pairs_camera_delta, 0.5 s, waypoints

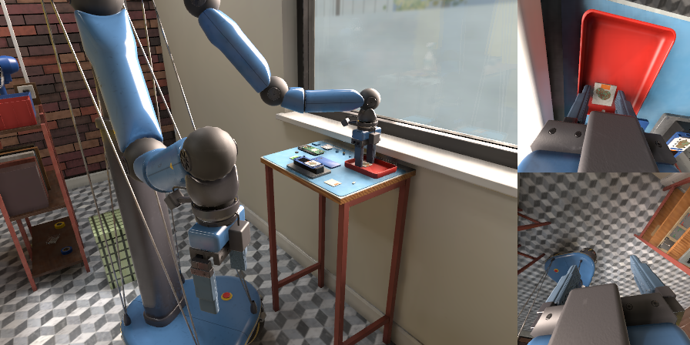R -55 179 568, 6 92 39, -38 38 -84, 94. L 382 -40 1256, 6 92 39, -85 25 -47, 47. Base. Camera 495, -6 -92 -39

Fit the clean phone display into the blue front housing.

R: position x=+0 y=+0 z=+0 | L: position x=+0 y=+0 z=+0 rotation rx=+0.0 ry=+0.1 rz=+0.0 grip=-2 | base forward=+0 left=+0 turn_left=+0.0
